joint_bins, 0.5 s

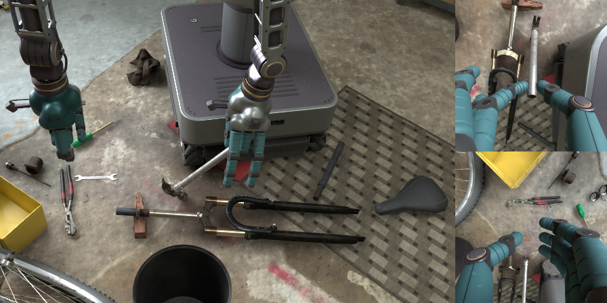R joints 49 77 -11 84 146 -5 -17, 385 -606 301, -2 0 -100, -100 -1 2, 36, tips 0 -34 232, 37 30 235, 0 31 235, -37 31 235. L joints -32 111 -21 86 134 18 -97, 423 -132 253, 0 -20 -98, -100 0 0, 16, tips 0 26 231, 37 -125 232, 0 -18 233, -37 -125 232. Torso joints 15. Camera 1372 -421 1402, -62 18 -76, 20 98 7

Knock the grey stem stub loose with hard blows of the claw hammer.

128 128 128 128 128 128 128 46 128 128 128 128 128 128 128 128 128 128 128 128 156 145 114 113 120 148 120 1 128 128 128 128 128 128 128 128 128 128 128 128 128
